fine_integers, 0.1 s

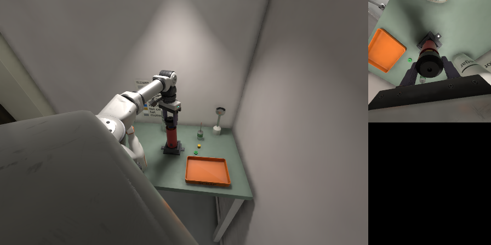R 555 505 1107, -1 0 -100, -15 99 1, 59. Base. Head 46 35. Camera 231 64 1479, 57 59 -57, 72 -69 0
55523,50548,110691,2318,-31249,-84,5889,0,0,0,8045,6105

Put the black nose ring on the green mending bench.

55606,50472,113486,2318,-31254,-81,4903,-2,2,0,8043,6105
